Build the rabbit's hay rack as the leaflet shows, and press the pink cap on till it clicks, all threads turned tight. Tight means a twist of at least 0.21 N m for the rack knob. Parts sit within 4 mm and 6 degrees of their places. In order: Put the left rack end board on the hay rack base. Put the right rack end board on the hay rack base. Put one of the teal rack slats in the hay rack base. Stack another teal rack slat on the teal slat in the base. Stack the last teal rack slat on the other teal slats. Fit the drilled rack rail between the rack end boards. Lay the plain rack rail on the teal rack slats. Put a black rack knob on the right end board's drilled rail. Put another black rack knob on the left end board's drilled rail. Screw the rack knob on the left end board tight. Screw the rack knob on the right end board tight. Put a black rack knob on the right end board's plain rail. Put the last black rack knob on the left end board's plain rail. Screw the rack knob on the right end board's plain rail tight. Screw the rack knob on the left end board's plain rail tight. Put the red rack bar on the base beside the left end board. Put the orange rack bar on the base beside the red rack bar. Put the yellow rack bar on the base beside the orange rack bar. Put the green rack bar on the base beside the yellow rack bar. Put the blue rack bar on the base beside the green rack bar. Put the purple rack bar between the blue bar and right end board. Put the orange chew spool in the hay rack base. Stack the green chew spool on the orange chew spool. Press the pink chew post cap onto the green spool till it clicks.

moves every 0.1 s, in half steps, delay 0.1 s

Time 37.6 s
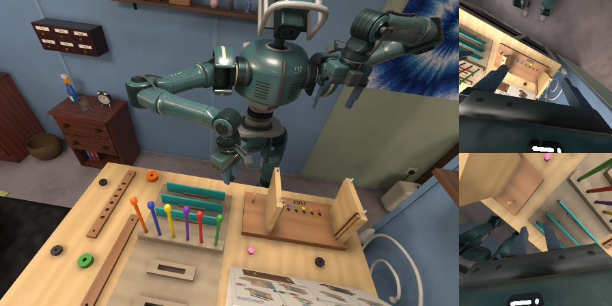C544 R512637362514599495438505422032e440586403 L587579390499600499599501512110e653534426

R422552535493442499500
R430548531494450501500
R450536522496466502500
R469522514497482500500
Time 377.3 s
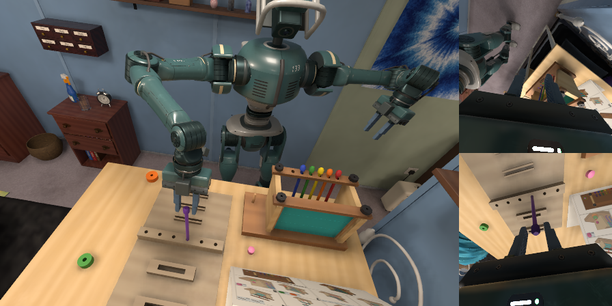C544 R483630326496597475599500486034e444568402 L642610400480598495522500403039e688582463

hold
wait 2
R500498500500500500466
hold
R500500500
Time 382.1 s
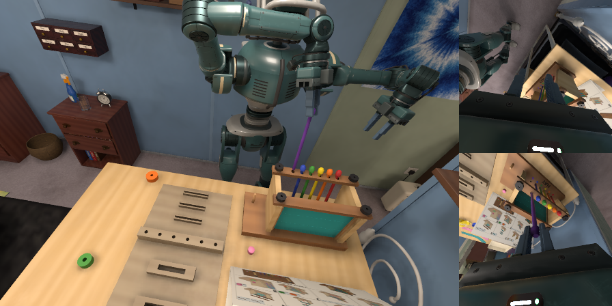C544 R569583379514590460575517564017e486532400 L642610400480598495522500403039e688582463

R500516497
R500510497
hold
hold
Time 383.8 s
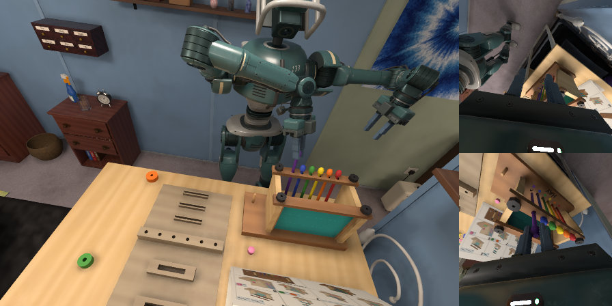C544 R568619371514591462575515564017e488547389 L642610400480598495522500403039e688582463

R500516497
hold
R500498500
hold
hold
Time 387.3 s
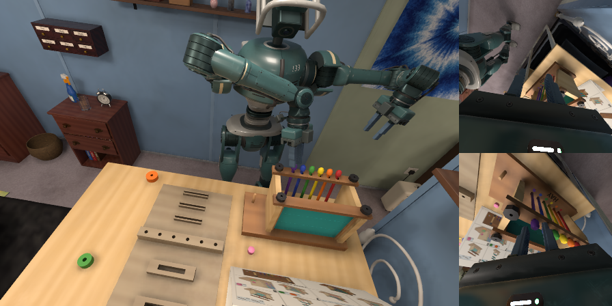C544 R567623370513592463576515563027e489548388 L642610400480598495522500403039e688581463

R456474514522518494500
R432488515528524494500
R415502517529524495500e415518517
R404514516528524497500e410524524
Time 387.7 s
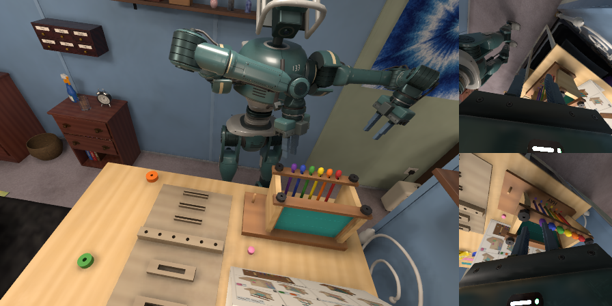C544 R558617373513596476584502554027e477549390 L642610400480598495522500403039e688581463

R399522515527522498500e409530528
R398528514526520500500e411536532
R400530511524520501500e419538535
R402532512523520503500e426538539
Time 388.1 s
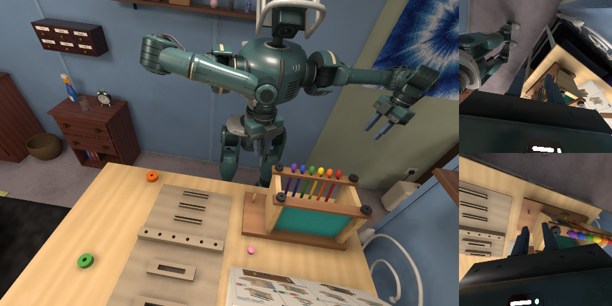C544 R536621376513599494592490538027e457555396 L642609400480598495522500403039e688582463

R403534510520518503500e433538544
R402538512520516503500e437538547
R405538512519514505500
R403538510519514505500
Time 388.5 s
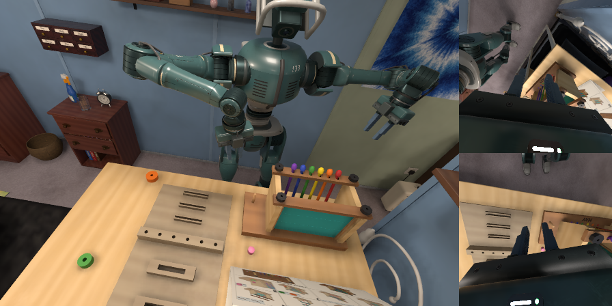C544 R514629379512599509596486523027e441564406 L642610400480598495522500403039e688582463

R403540510516514505500
R402542512516514505500
R405540512516514505500
R406540510515512507500e475522541
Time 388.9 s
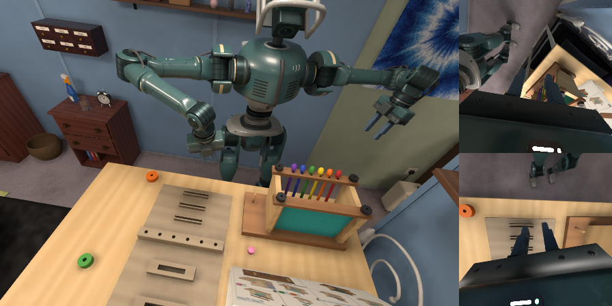C544 R496636381510597520598487512027e430573418 L642610400480598495522500403039e688582463

R404540509515512507500e479518540
R407540508515512507500e483530532
R405542512515510507500
R403542510514510508500
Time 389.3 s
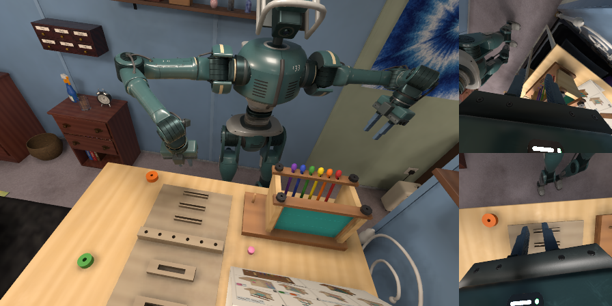C544 R472646384509594532600490499027e425579427 L642610400480598495522500403039e688582463

R406542510512510507500
R407542511512510507500
R410540511509508507500
R417536509508506506500
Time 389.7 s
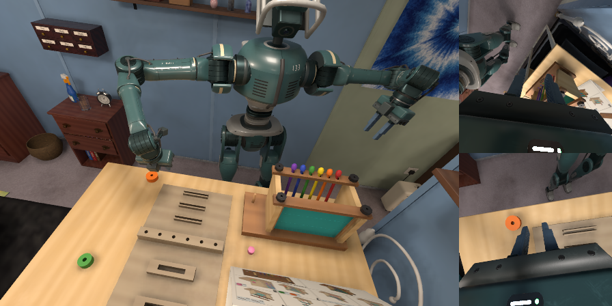C544 R451656386508591542599496491027e423583431 L642610400480598495522500403039e688581463

R434528507506506505500
R456518504505504504500
R478510503503502502500
R492504501
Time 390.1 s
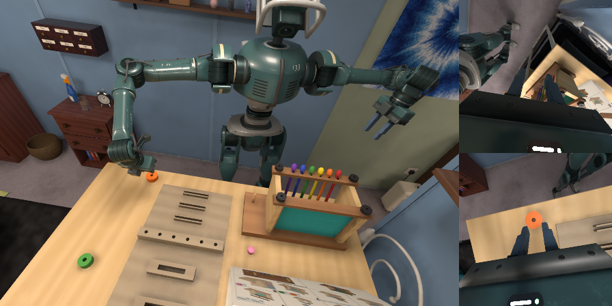C544 R436662388507589546599499486027e423585432 L642610400480598495522500403039e688581463

hold
R501500498
hold
hold
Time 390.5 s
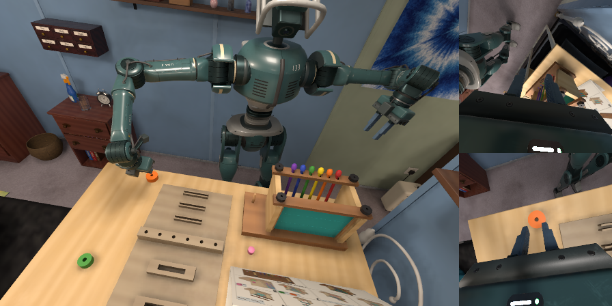C544 R435663388507588546599500486027e423585431 L642610400480598495522500403039e688581463

hold
R502510504500500500540
R504524511500498500540
R504542518500498500540
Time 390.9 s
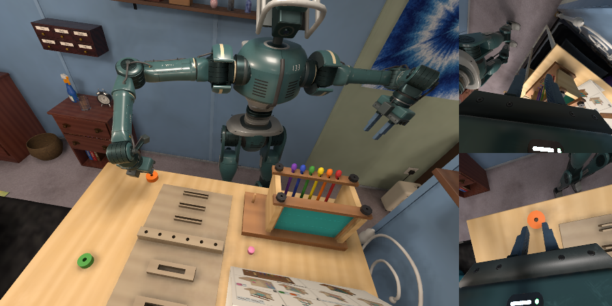C544 R435664389506588546599500486032e423585431 L642610400480598495522500403039e688581463

R503554522500500500532
R504554521
R504548518
R502536514
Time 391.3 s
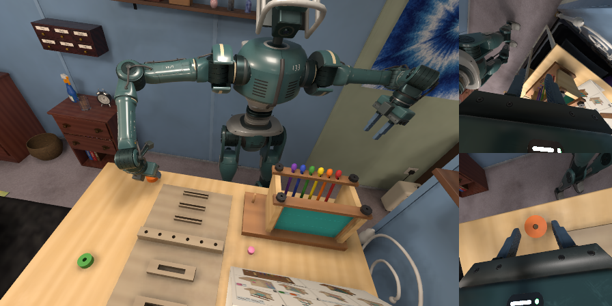C544 R436675393506588547599500486067e424587431 L642610400480598495522500403039e688581463

R501524508
hold
R500504500
R500502500
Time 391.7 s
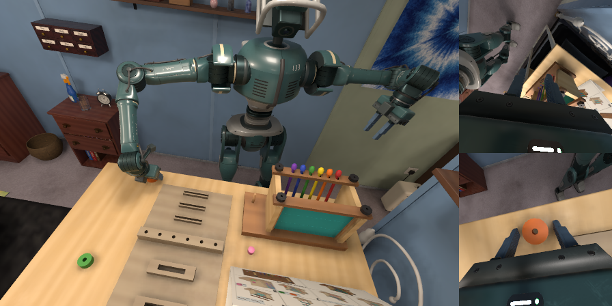C544 R436680395506588547599500486068e424588430 L642610400480598495522500403039e688581463

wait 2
R500502500500500500460
R500502500500500500460
R500502500500500500460
R500502500500500500460
R499502502500500500460
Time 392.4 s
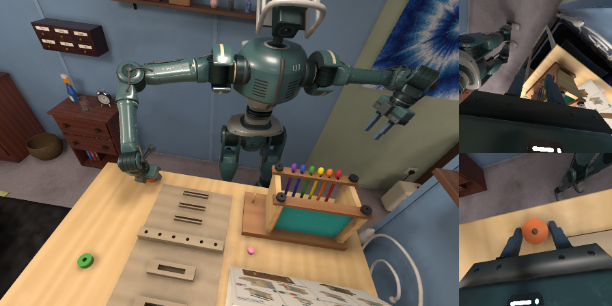C544 R436680395507588546599500486050e424588430 L642610400480598495522500403039e688581463

R499502502500500500490
R500494500500500500490
R500482500500500500490
R506468499499506502500
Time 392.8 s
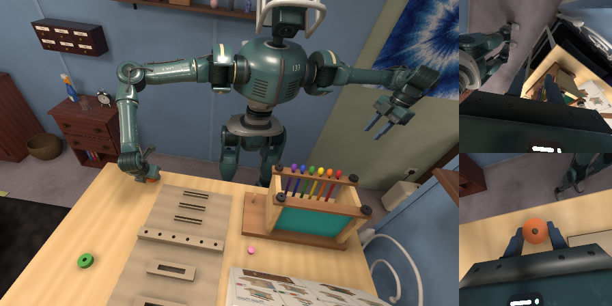C544 R436679395507588546599500486046e424588430 L642610400480598495522500403039e688581463

R514458495496520505500
R535454487492534507500
R563456478489546507500
R584460474491554505500
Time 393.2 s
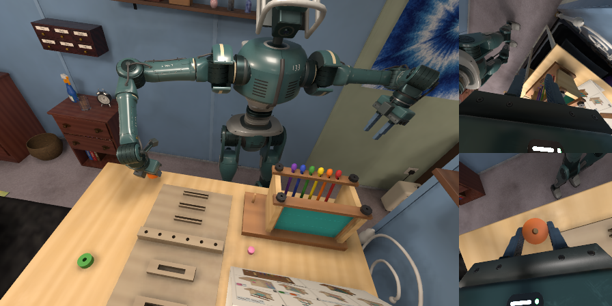C544 R440671393510590542596502472046e422587436 L642610400480598495522500403039e688581463

R595466470490554503500
R602474468492552501500
R604480467494550501500
R604484467496550499500
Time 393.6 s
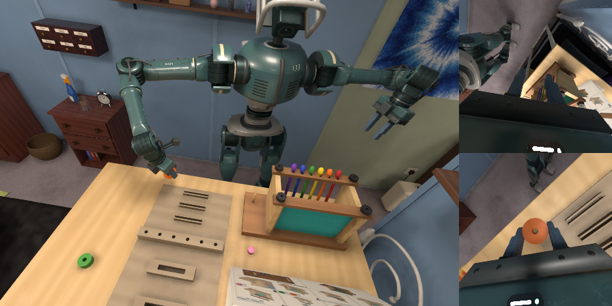C544 R458664388520593530580503440046e422586436 L642610400480598495522500403039e688581463

R606486466495548496500
R604488467497546495500
R604488467499546494500
R606490466501544493500e528490445
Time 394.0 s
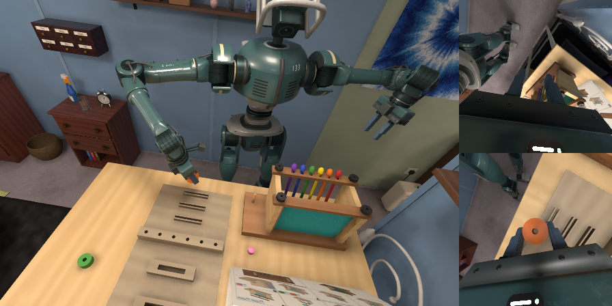C544 R484660380530594517549499413046e425585428 L642610400480598495522500403039e688581463

R604492467499542492500
R604492467500542490500
R604492467501542488500
R603492469503540490500
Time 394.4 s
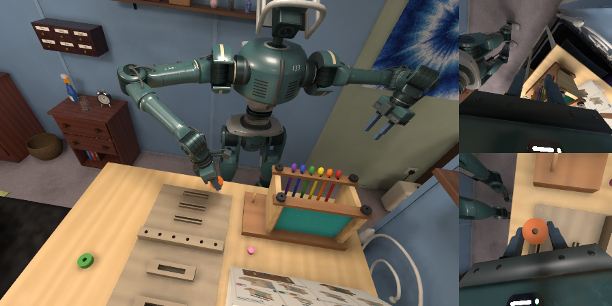C544 R507658373539592506519498402046e431584415 L642610400480598495522500403039e688582463

R591494472502534491500e544492443
R573496476502526491500
R548496484502518494500
R526498493500510497500
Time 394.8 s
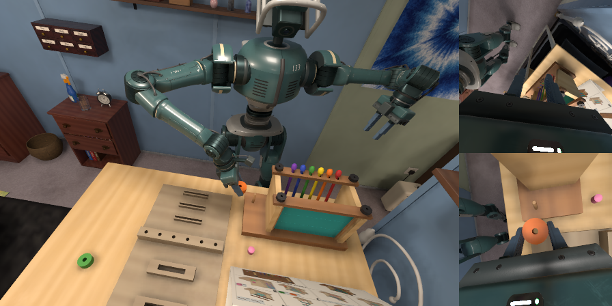C544 R526657367545589497495499400046e440583403 L642609400480598495522500403039e688581463

R510498497498504499500
hold
R498500499
hold
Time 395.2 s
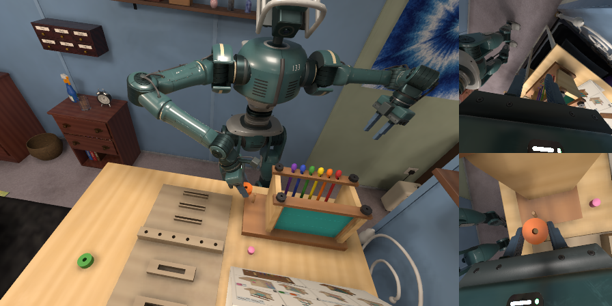C544 R531656366547588494488500401046e442583401 L642610400480598495522500403039e688581463

hold
hold
R508502499
R520502498
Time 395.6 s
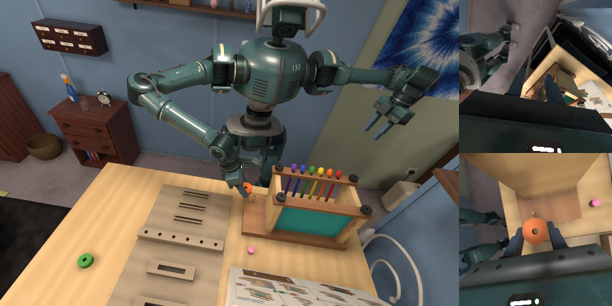C544 R531656366547588494488500401046e442583401 L642610400480598495522500403039e688581463

R531502496
R537502496
R534504496
R527506498501502498500
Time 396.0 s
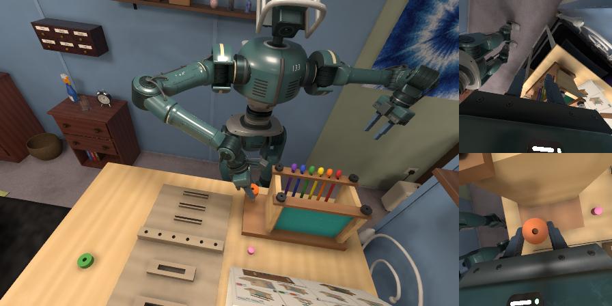C544 R538657365546588494488500401046e447583397 L642610400480598495522500403039e688581463

R516510500
R504514498500500500500
R498516499
R500514500e504498498
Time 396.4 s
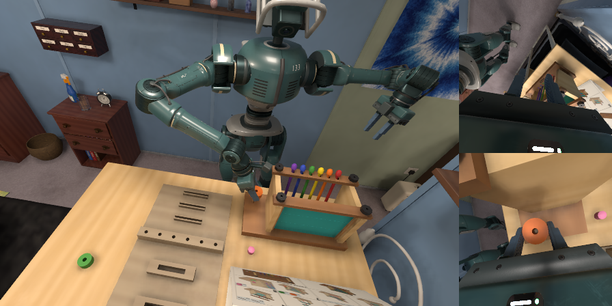C544 R541659364547588495487501401046e450584394 L642610400480598495522500403039e688581463

R500508500
hold
hold
hold
R500508500
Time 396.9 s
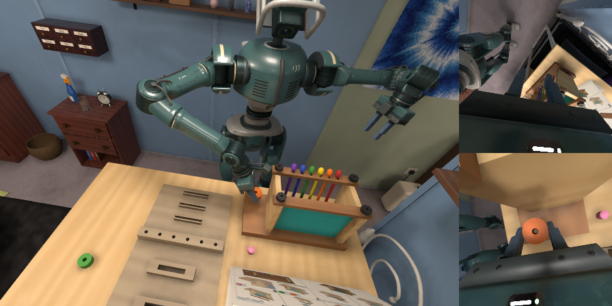C544 R541661364547588495487501401046e451584394 L642610400480598495522500403039e688582463

R500520500
R500532500
R500538500
R499536502
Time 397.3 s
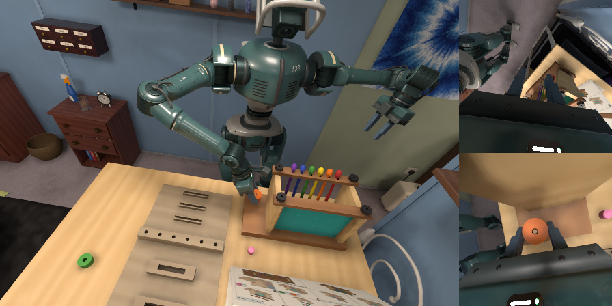C544 R541664364547588495487501401046e451586393 L642610400480598495522500403039e688582463

R499530502
R500522500
R502516501
hold
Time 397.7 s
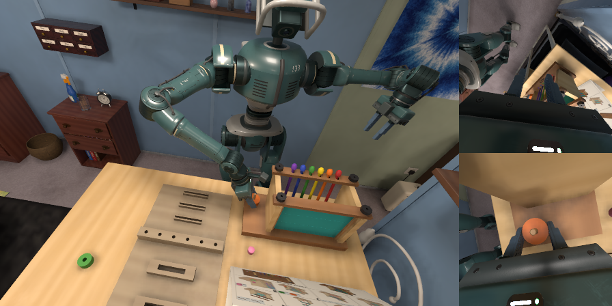C544 R541671365547588495487501401046e452590392 L642610400480598495522500403039e688582463

hold
R500504500500500500512
hold
hold
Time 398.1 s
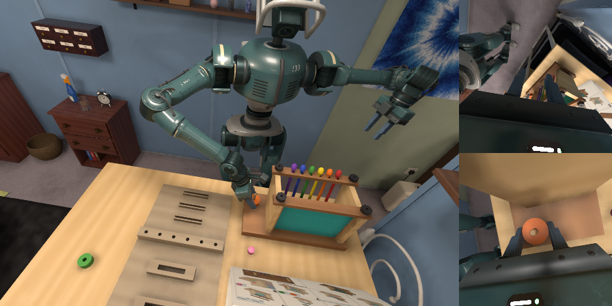C544 R541672364547588494487500401051e453590392 L642610400480598495522500403039e688582463

hold
R499502502
R499492502
R498476499
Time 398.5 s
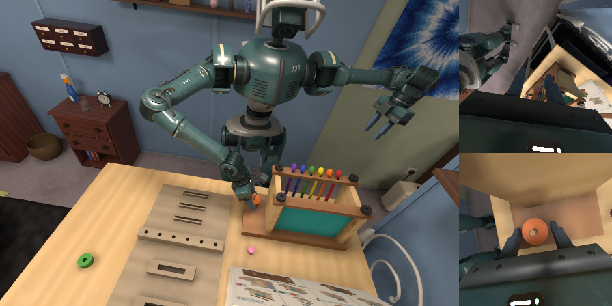C544 R541672365547588495488501401058e453590392 L642610400480598495522500403039e688582463

R498456499
R493448499
R478448496
R461454495498502499500e464474530
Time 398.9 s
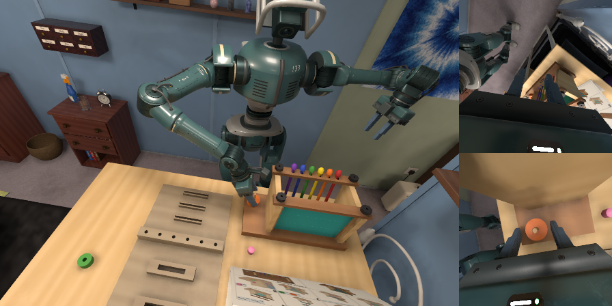C544 R540664364547588494487500401058e450587394 L642610400480598495522500403039e688582463

R439462487495512496500
R419470480491522495500
R409482474489536494500
R406490467488548493500
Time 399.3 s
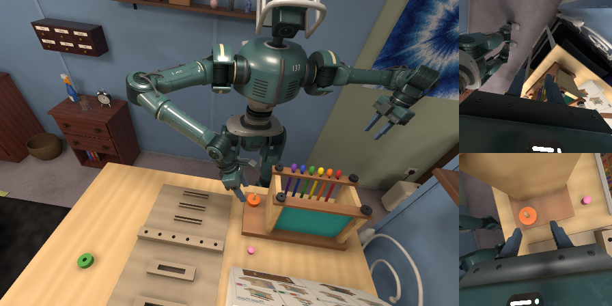C544 R529656362548587489481498402058e439583404 L642610400480598495522500403039e688581463

R403496465488554493500
R402500463488554493500
R397502460488556493500
R398504458491556493500
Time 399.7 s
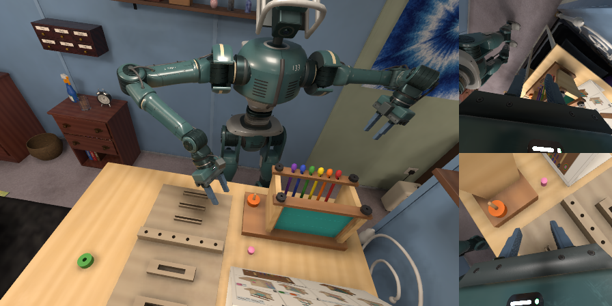C544 R508654355543583464447491416058e428585421 L642610400480598495522500403039e688581463

R398508458491556493500
R396510457492554494500
R396510457492554494500
R396512457494554495500
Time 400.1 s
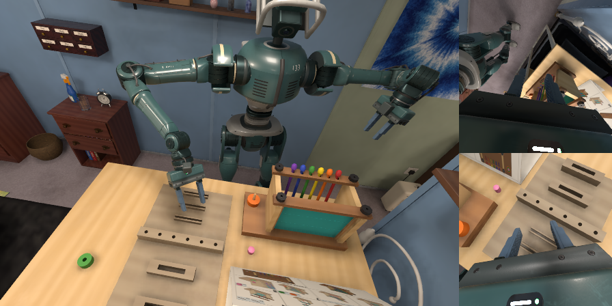C544 R483656344525576441414490450058e424587431 L642610400480598495522500403039e688581463

R398514455495552493500e498498496
R399512457495552493500
R399510457497552495500
R401514458498550493500
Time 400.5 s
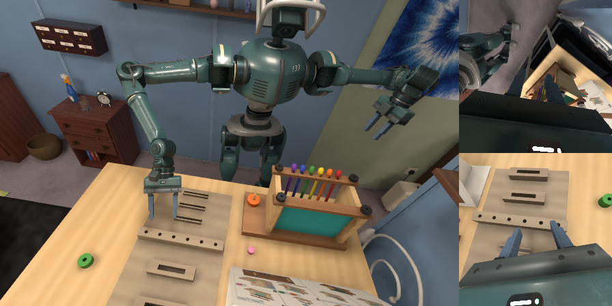C544 R460658334502573432401493489058e423588431 L642610400480598495522500403039e688582463

R398514455497550495500
R399514457498548496500
R402512459500546497500e519504456
R404510460499546494500e522502456
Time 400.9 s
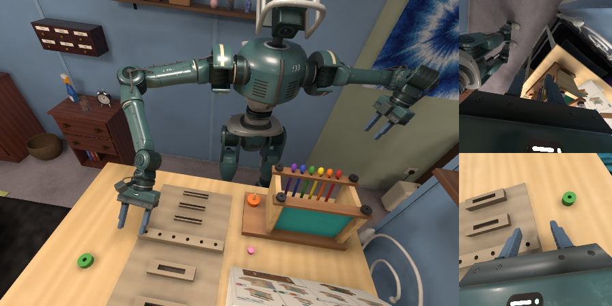C544 R437662325479572434404497527058e426589425 L642610400480598495522500403039e688582463

R410508462498544496500e525506456
R422508470500536497500e525510459
R445506480501524498500e520508468
R466502488501516498500e514504478
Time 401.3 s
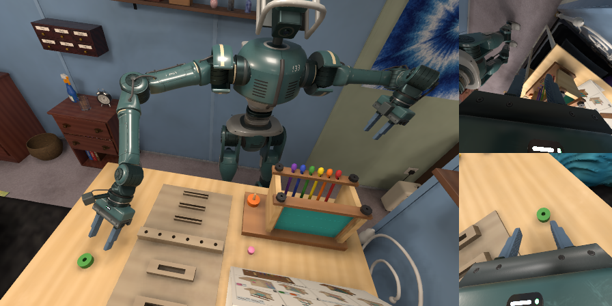C544 R417664317462573443417500556058e431591415 L642610400480598495522500403039e688582463

R487500495
R497500498
hold
R500500500
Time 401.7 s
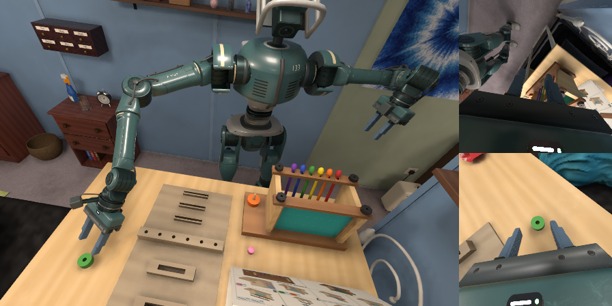C544 R413664315458573446421500562058e433591412 L642610400480598495522500403039e688581463

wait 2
R495510496
R492524491
R487538485
R480548480499500502500
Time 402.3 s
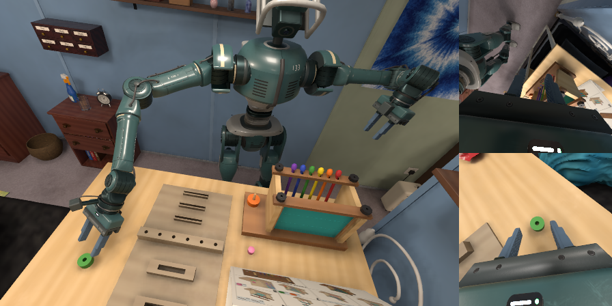C544 R412667314458573446421500561058e434593411 L642610400480598495522500403039e688581463

R480548480
R484542482
R488532486
R493522489
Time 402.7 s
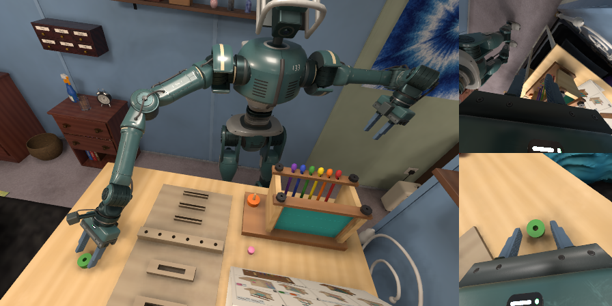C544 R408676310458573446421500561058e441600404 L642610400480598495522500403039e688581463

R497510495
hold
hold
hold
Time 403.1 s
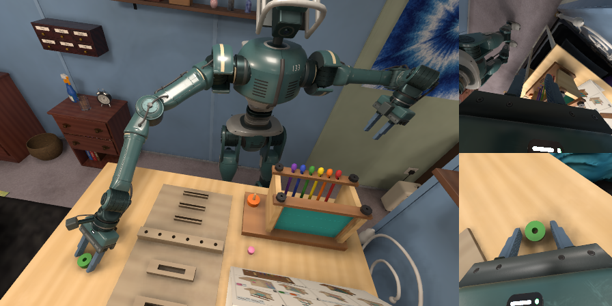C544 R407680308458573446421500561058e444603402 L642610400480598495522500403039e688581463

R500500500500500500460
R500500500500500500460
R500500500500500500460
R501500498500500500460
R501500498500500500462
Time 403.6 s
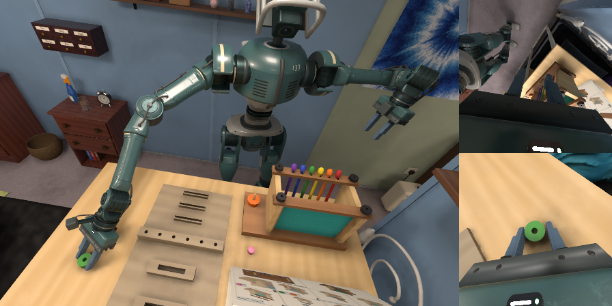C544 R407680308458573446421500562038e444603402 L642610400480598495522500403039e688581463

hold
R500494500
R500482500
R503468502503494500500
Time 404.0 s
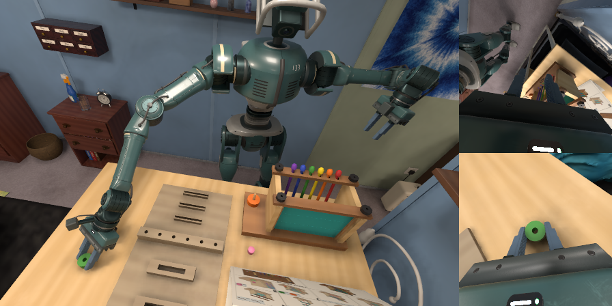C544 R407679308458573446421500561036e444602402 L642610400480598495522500403039e688581463

R512458507507482498500
R536454516511468496500
R562454528514458495500
R582462539514454495500
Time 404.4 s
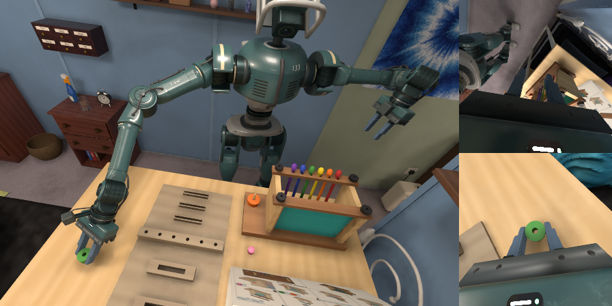C544 R409672309464575445416499554036e437596407 L642610400480598495522500403039e688581463

R594470543512454497500e465468548
R601478546510456497500e471474546
R603484550508458496500e475486544
R603488550507460495500e480490538
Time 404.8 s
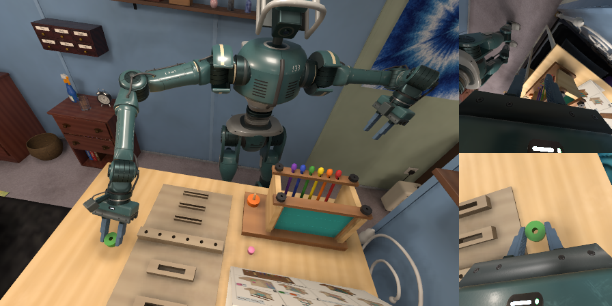C544 R431663319487581443402497518036e429589419 L642610400480598496522500403039e688581463

R603490550504462495500
R604492549502462497500
R604494549501464496500
R603496550501466496500
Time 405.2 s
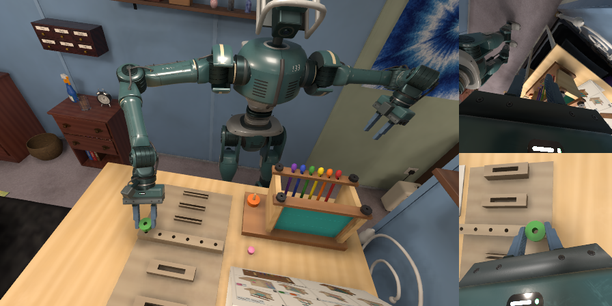C544 R453660330506583445401499488036e425587426 L642610400480598495522500403039e688581463

R602494552500466497500
R602494552497466498500
R603496550495468496500
R601496549497470495500e502498491
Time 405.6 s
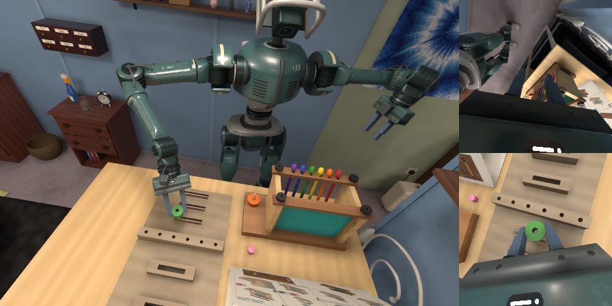C544 R476659342522582447407501463036e424588429 L642610400480598495522500403039e688581463

R601496549497470495500e505496484
R600494551494470495500
R602494552494470495500
R600494551494472495500
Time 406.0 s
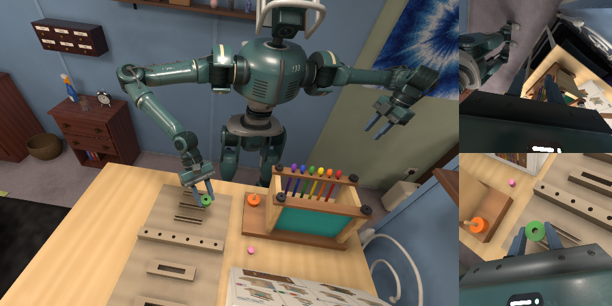C544 R499658353537579451418502442036e425588426 L642610400480598495522500403039e688582463

R600494551494472495500
R594494548492474497500
R588494543491478495500e522510459
R571494536494482495500
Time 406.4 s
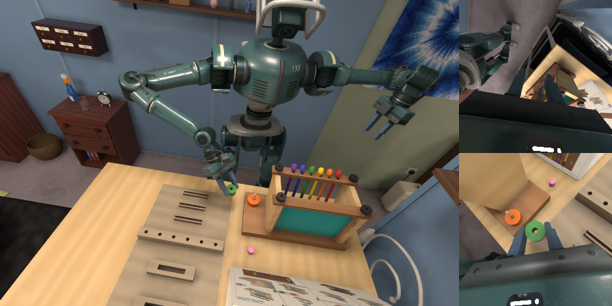C544 R518657363548576456431501428036e429591418 L642610400480598495522500403039e688582463

R547496524497490498500
R525498514498496499500
R509498505
hold
